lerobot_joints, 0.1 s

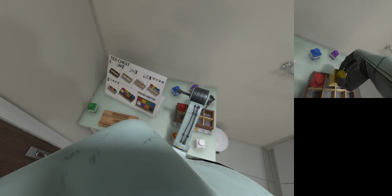R joints -36 10 111 -8 -83 11, 531 320 165, 3 1 -100, 91 40 3, 25, tips 20 34 148, 30 78 150, 8 78 150, -13 51 67. Torso joints 786. Base. Head 62 57. Camera 63 62 893, 26 48 -84, 88 -47 0
{"j1.pos": -36.4, "j2.pos": 10.3, "j3.pos": 110.8, "j4.pos": -8.1, "j5.pos": -82.9, "j6.pos": 10.8, "grip.pos": 22, "thumb_x.pos": 20.2, "thumb_y.pos": 33.7, "thumb_z.pos": 148.1, "index_x.pos": 30.4, "index_y.pos": 77.9, "index_z.pos": 149.5, "middle_x.pos": 7.8, "middle_y.pos": 78.5, "middle_z.pos": 149.6, "ring_x.pos": -13.3, "ring_y.pos": 51.0, "ring_z.pos": 67.1, "t1.pos": 785.7, "forward.pos": 0.0, "left.pos": 0.0, "turn_left.pos": 0.0, "pan.pos": 61.7, "tilt.pos": 56.9}

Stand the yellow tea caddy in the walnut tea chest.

{"j1.pos": -36.5, "j2.pos": 9.8, "j3.pos": 110.0, "j4.pos": -8.2, "j5.pos": -81.6, "j6.pos": 11.1, "grip.pos": 9, "thumb_x.pos": 20.7, "thumb_y.pos": 42.9, "thumb_z.pos": 146.0, "index_x.pos": 29.8, "index_y.pos": 74.0, "index_z.pos": 148.5, "middle_x.pos": 7.8, "middle_y.pos": 73.8, "middle_z.pos": 147.9, "ring_x.pos": -13.3, "ring_y.pos": 51.0, "ring_z.pos": 67.0, "t1.pos": 785.7, "forward.pos": 0.3, "left.pos": 0.0, "turn_left.pos": 0.0, "pan.pos": 61.6, "tilt.pos": 56.9}
